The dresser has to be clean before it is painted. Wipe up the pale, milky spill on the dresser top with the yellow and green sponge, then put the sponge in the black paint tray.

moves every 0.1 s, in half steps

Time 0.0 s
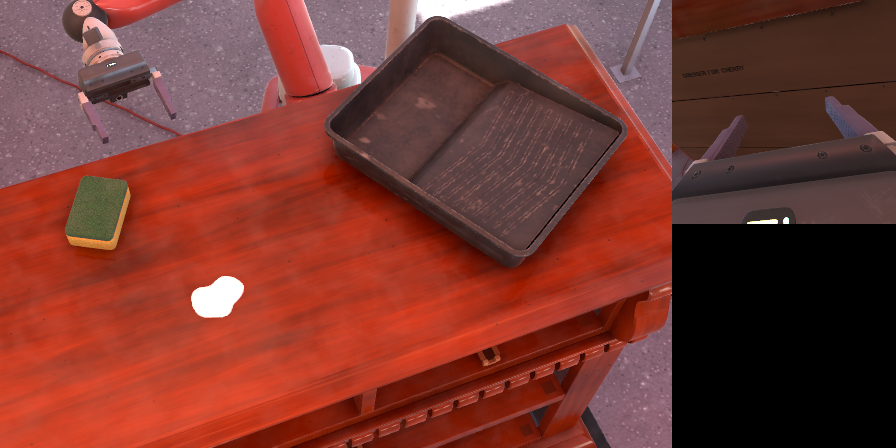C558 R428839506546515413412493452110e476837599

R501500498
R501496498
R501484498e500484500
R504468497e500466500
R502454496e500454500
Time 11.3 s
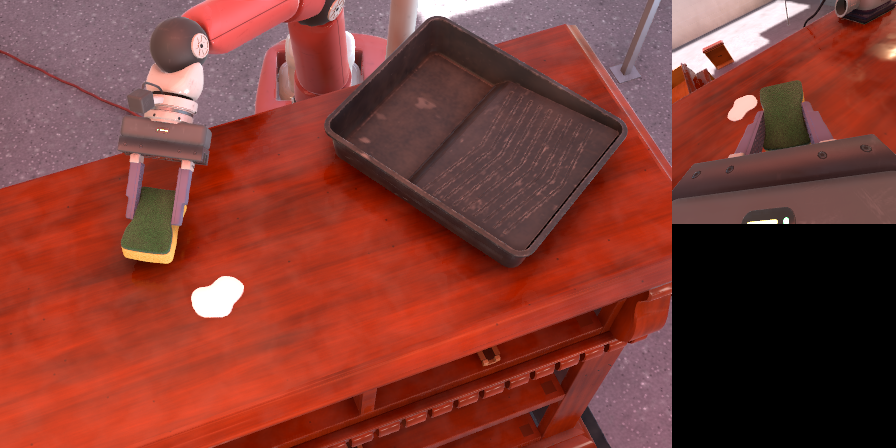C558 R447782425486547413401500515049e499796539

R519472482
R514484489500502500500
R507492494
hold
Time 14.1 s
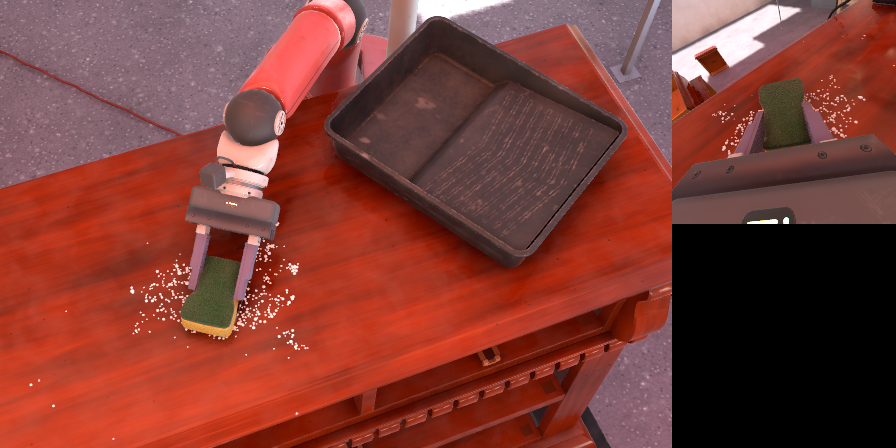C558 R468792403479546414403500523049e507798530

hold
hold
R488502507
R476502518
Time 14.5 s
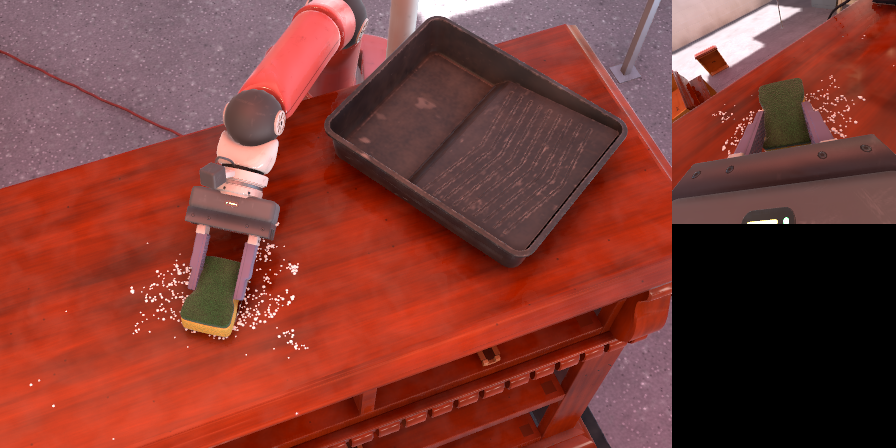C558 R467792404479546414403500523049e507798530

R456500532
R440498543
R424498550503498499500
R418500548
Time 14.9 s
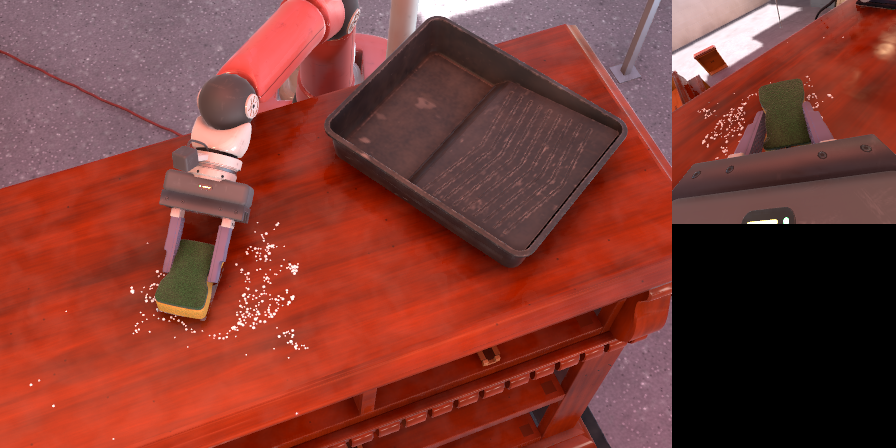C558 R459792409480547414403500523049e503797534

R418500534500498500500
R425500514
R435500483502496501500
R451502457502494501500
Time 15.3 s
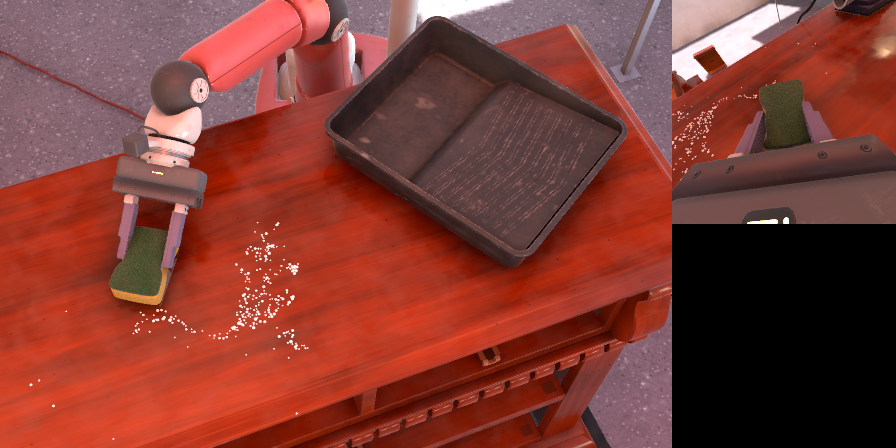C558 R442791414482547414402500521049e500798529

R485504438500490500500
R518502433500486500500
R553502439500482500500
R576502450500480500500
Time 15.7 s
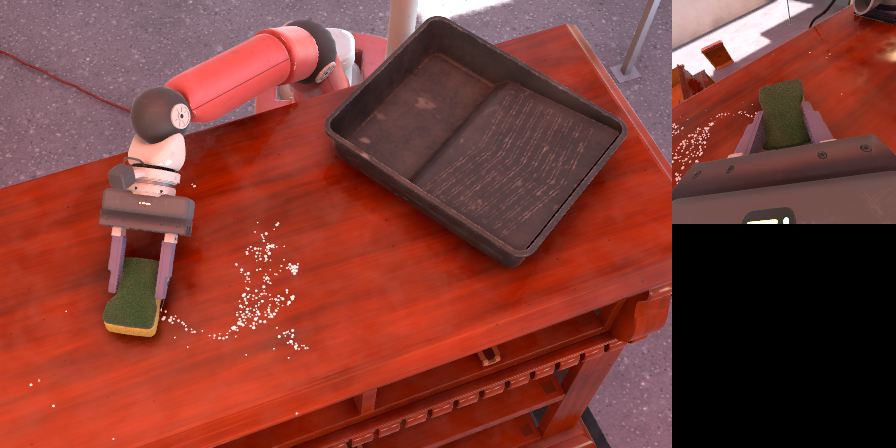C558 R444792401489547412401500512049e496803516

R594500464500480500500
R598500475500482500500
R601500483500484500500
R602502486500484500500
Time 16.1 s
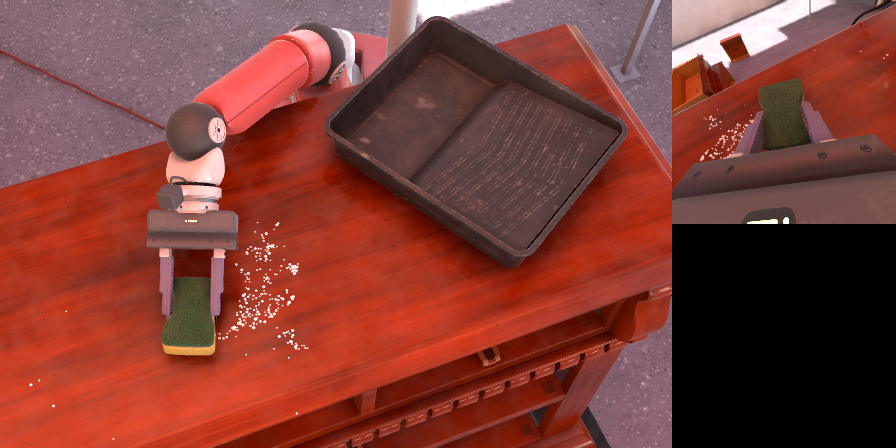C558 R463791396500547412400499500049e500803516

R603502488501482498500
R601502492501482498500
R598502499501484498500
R590502505500486500500
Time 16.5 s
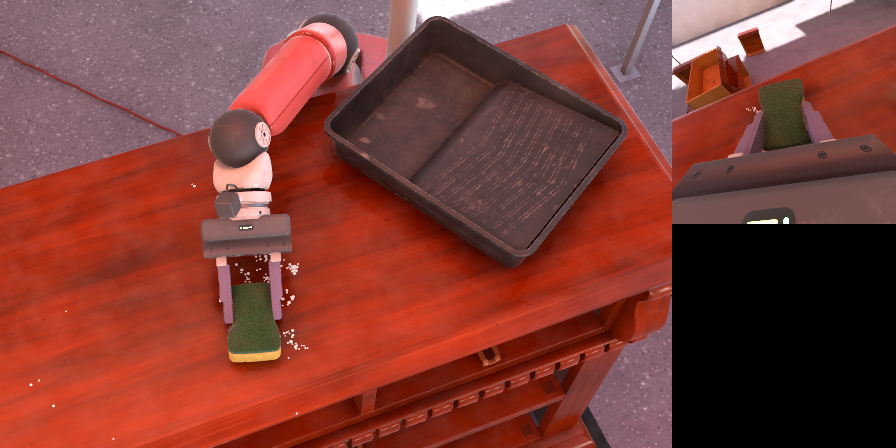C558 R482792394509547412401500489049e505801519

R575500511500488500500
R552502516503492499500
R521502525503498499500
R496500536501504498500
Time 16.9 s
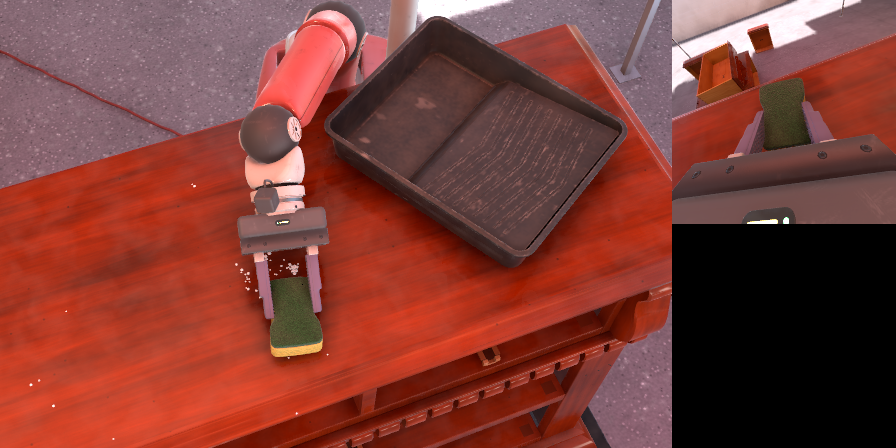C558 R493792397513547413401499485049e507799525

R469500552501510498500
R448500564501514498500
R429500566502514501500
R420500562502514501500
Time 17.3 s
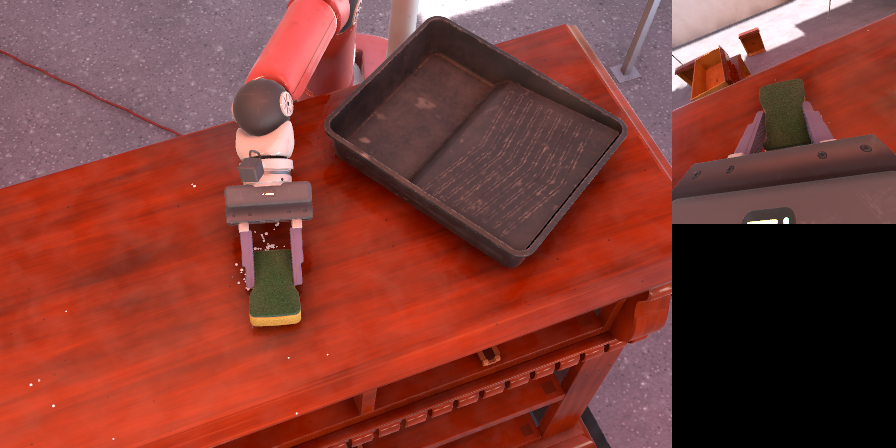C558 R487791406507546412400500492049e504796537

R417502559502514501500
R417500560502514501500
R420500562502514501500
R434500562502512501500
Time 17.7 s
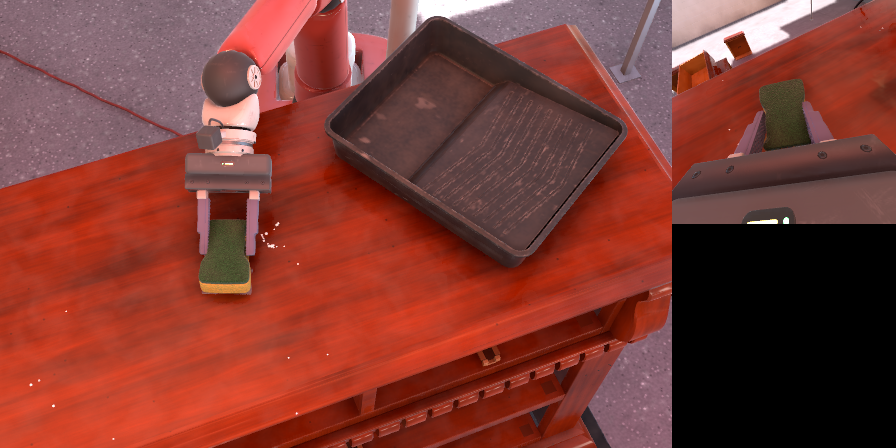C558 R469791419498547412400500502049e500794548

R464500558
R496500551502498501500
R533500538501490498500
R561500520501484498500e482504534
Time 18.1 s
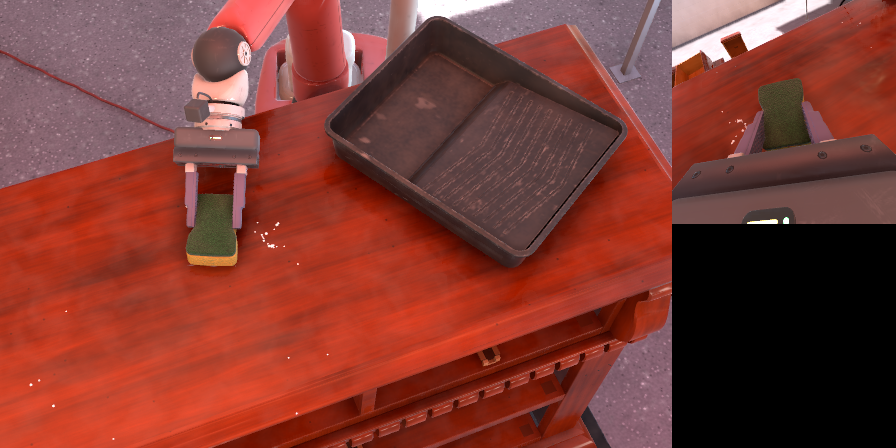C558 R466791428497547412400500503049e496794558

R581502496502482501500
R588502473502480501500
R589502456502482501500
R585502449501484498500
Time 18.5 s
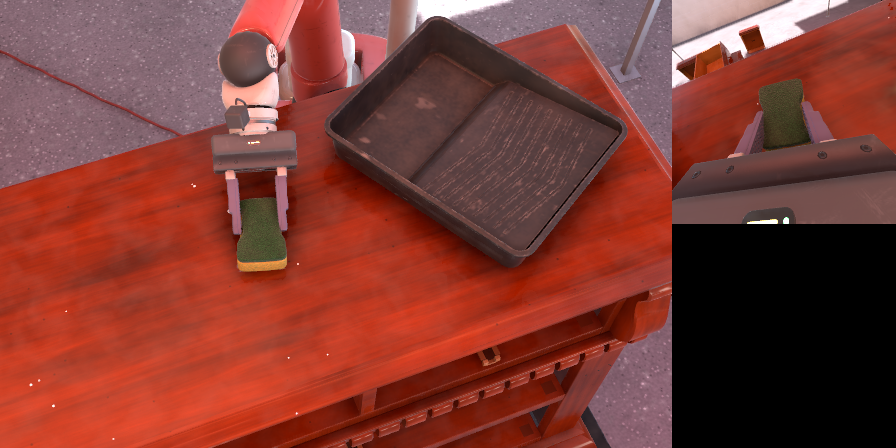C558 R484791425509547412401499490049e496794556

R576502451501486498500
R564500457500488500500
R551490466
R537476478500496500500
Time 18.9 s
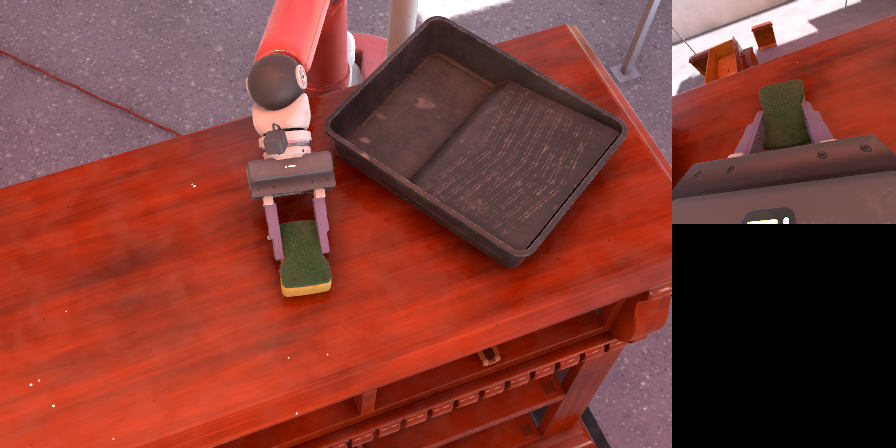C558 R497791417515547413402499482049e501795548

R522448490
R513424501501498498500
R509416513500496500500
R507424519500496500500
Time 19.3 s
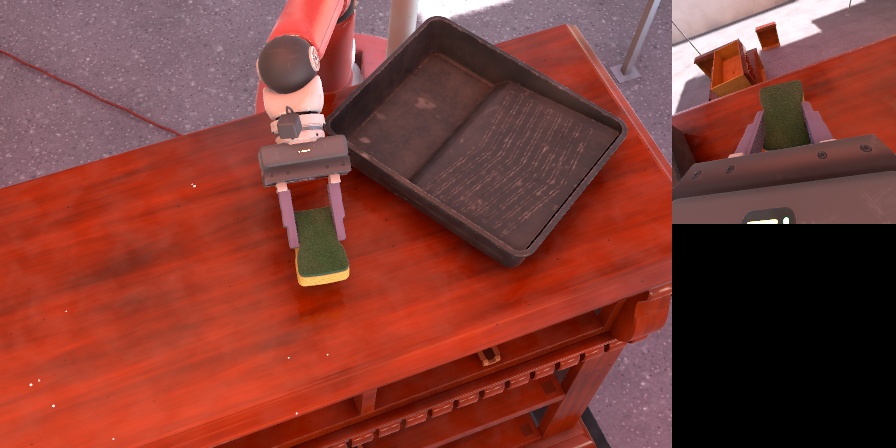C558 R501778416517548414402500480049e505796540

R504444520498496499500
R503464517
R501482512
hold
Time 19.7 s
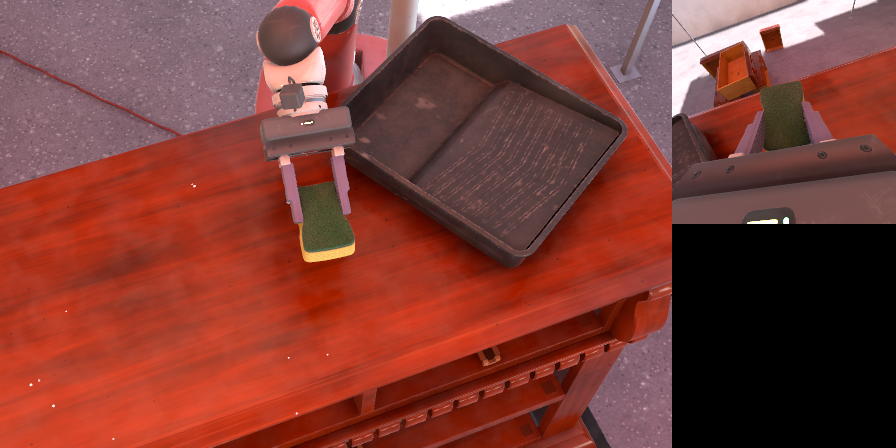C558 R502770419519547414402500479049e505796536

hold
hold
hold
R496498503
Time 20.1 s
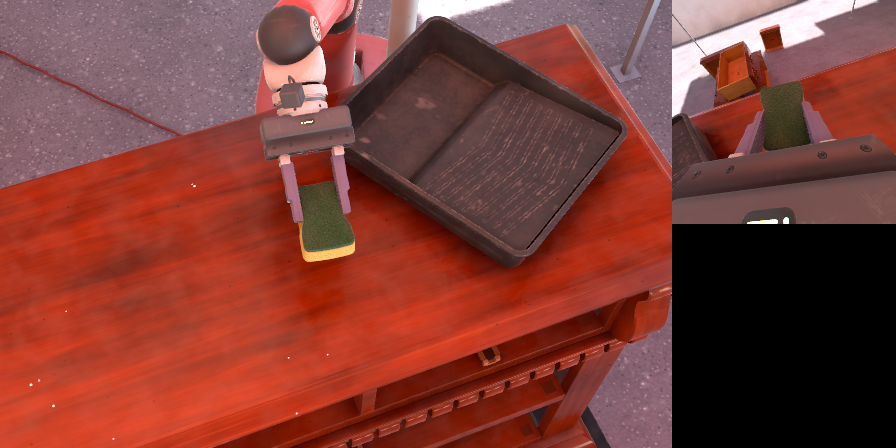C558 R502770419519547414402500479049e505796536

R495498502
hold
hold
hold
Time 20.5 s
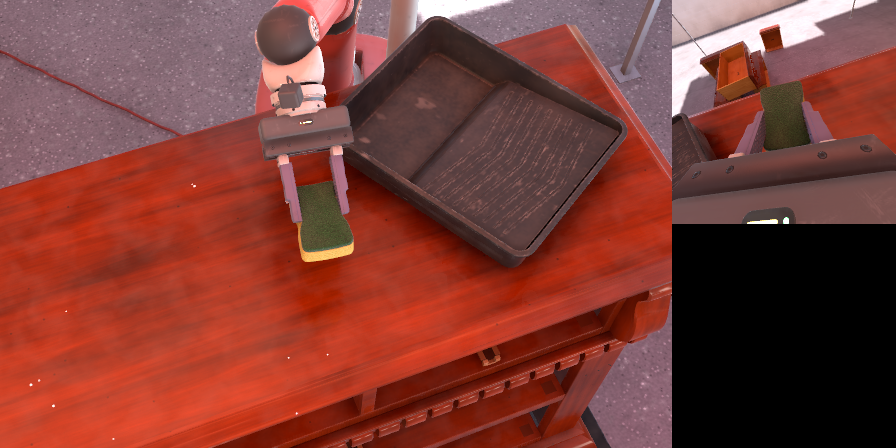C558 R502770419519547414402500479049e505796536

R509498509500496500500
R524496515498490499500
R545494527496484498500
R562494538496476498500
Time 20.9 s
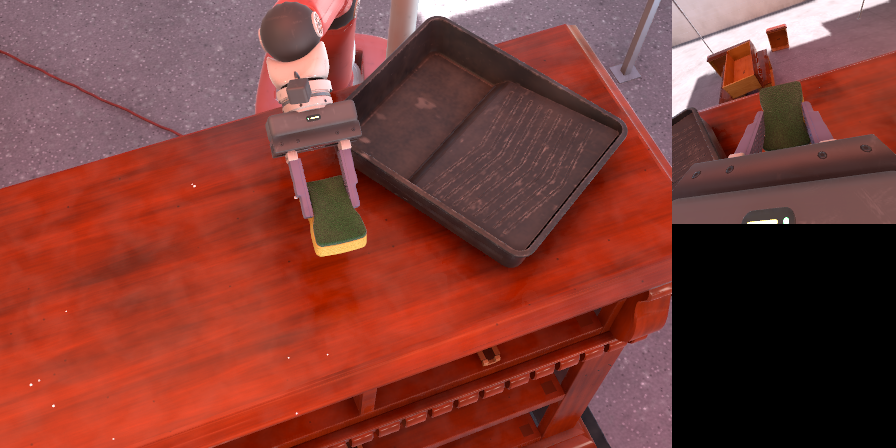C558 R507769421524546415404500473049e504796540

R579496548496470498500
R588496552496468498500
R593498557498466499500
R595498557498466499500
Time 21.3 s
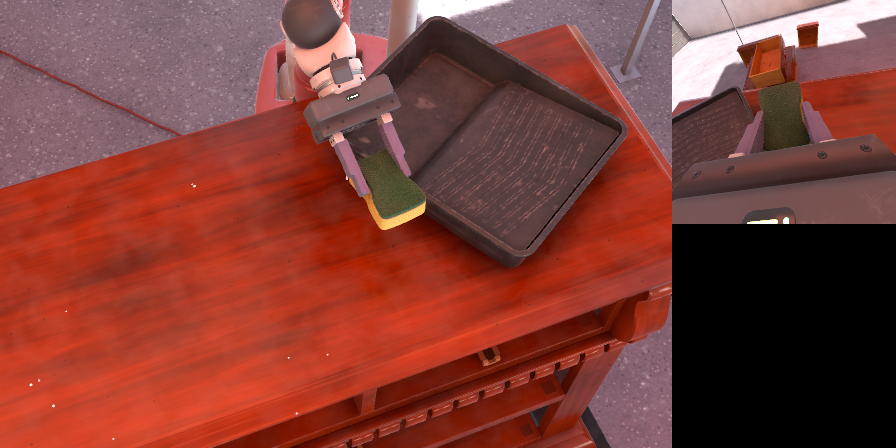C558 R522769430541544420411500455049e502795548

R593498557498466499500
R590500558499466497500
R584514552497468496500
R572528545494474493500
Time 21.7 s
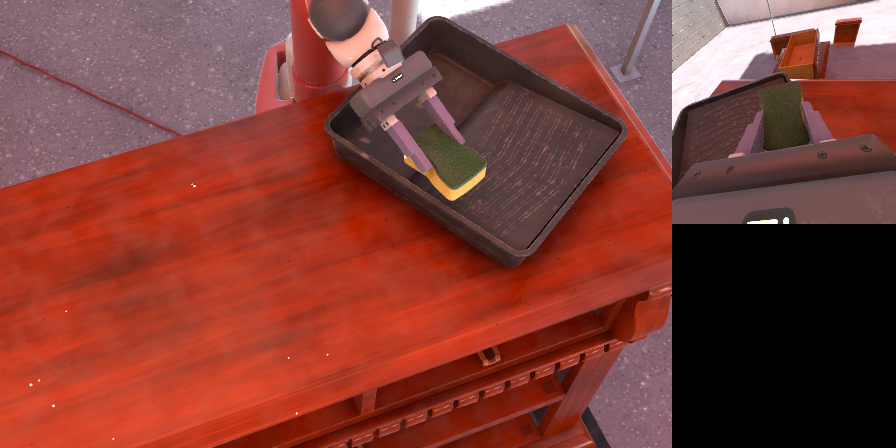C558 R542769442559543431424500435049e499794554

R554544536491480491500e460502543
R535552525492486489500
R516548514494492493500
R506534505
